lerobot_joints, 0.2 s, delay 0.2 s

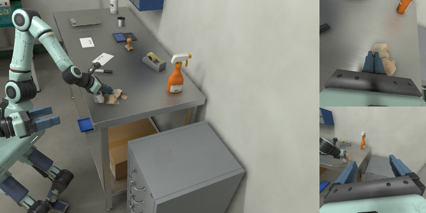R joints -20 -22 -7 136 97 38 28, 287 -34 1063, 58 81 -7, 78 -53 32, 94. L joints -9 -14 -8 138 84 -53 117, 272 378 884, 44 63 -64, 82 -58 0, 6. Torso joints 181. Camera 818 -549 1714, -21 73 -65, 93 35 9
{"right_j1.pos": -19.6, "right_j2.pos": -21.7, "right_j3.pos": -6.9, "right_j4.pos": 136.2, "right_j5.pos": 96.6, "right_j6.pos": 37.9, "right_j7.pos": 27.9, "right_grip.pos": 100, "left_j1.pos": -9.1, "left_j2.pos": -14.0, "left_j3.pos": -8.2, "left_j4.pos": 137.9, "left_j5.pos": 84.5, "left_j6.pos": -53.2, "left_j7.pos": 116.6, "left_grip.pos": 7, "t1.pos": 181.2}

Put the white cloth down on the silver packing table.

{"right_j1.pos": -19.6, "right_j2.pos": -21.7, "right_j3.pos": -6.9, "right_j4.pos": 136.3, "right_j5.pos": 96.6, "right_j6.pos": 37.9, "right_j7.pos": 27.9, "right_grip.pos": 100, "left_j1.pos": -9.0, "left_j2.pos": -13.9, "left_j3.pos": -8.3, "left_j4.pos": 138.3, "left_j5.pos": 84.0, "left_j6.pos": -53.1, "left_j7.pos": 117.3, "left_grip.pos": 5, "t1.pos": 181.2}
